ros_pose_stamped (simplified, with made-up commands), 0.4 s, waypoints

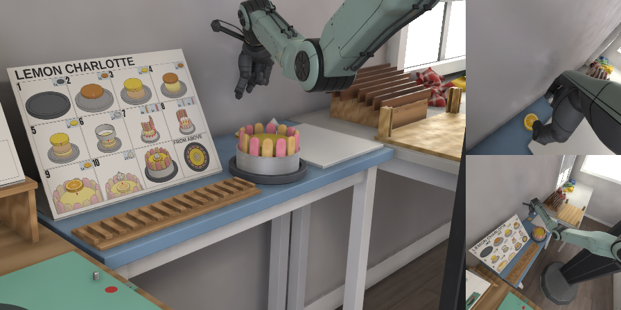R 127 -784 125, 17 -12 -98, -58 -81 0, 39, tips 20 16 140, 20 96 141, 8 53 90, -14 48 80. Base. Camera 590 749 486, -26 -91 -32, -96 27 2
pose: {position: {x: 0.1267, y: -0.7841, z: 0.1250}, orientation: {x: 0.947, y: -0.305, z: 0.099, w: 0.032}}
gripper: {position: 0.0390}
thumb: {thumb_x: 0.0200, thumb_y: 0.0162, thumb_z: 0.1398}
index: {index_x: 0.0196, index_y: 0.0959, index_z: 0.1405}
middle: {middle_x: 0.0080, middle_y: 0.0526, middle_z: 0.0899}
ring: {ring_x: -0.0135, ring_y: 0.0482, ring_z: 0.0799}
base: {forward: 0.0000, left: 0.0000, turn_left: 0.000}

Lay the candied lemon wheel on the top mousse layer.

pose: {position: {x: 0.1260, y: -0.7847, z: 0.0367}, orientation: {x: 0.947, y: -0.305, z: 0.100, w: 0.032}}
gripper: {position: 0.0395}
thumb: {thumb_x: 0.0199, thumb_y: 0.0159, thumb_z: 0.1398}
index: {index_x: 0.0193, index_y: 0.0960, index_z: 0.1404}
middle: {middle_x: 0.0081, middle_y: 0.0526, middle_z: 0.0900}
ring: {ring_x: -0.0135, ring_y: 0.0485, ring_z: 0.0803}
base: {forward: 0.0002, left: 0.0000, turn_left: 0.000}
